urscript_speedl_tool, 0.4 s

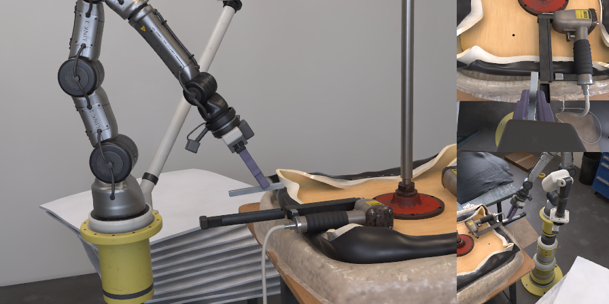R 48 420 1346, 49 87 3, 12 -3 -99, 11. Camera 529, -2 25 97, 100 6 0

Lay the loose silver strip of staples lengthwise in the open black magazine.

speedl(in_tool([-0.035, 0.013, -0.014, 0.04, 0.01, -0.16]), a=5)
rq_move(232)
